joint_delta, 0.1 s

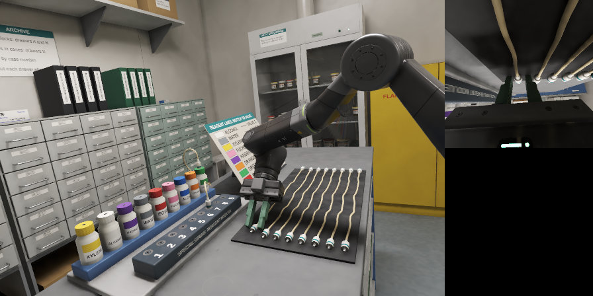R joints 16 50 59 45 90 64, 628 -47 23, -2 74 -67, -100 -3 0, 23. Torso joints 339. Base. Camera 331 519 356, 53 -82 -19, -85 -52 -13

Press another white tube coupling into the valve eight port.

R500501498500501501477 B500500500
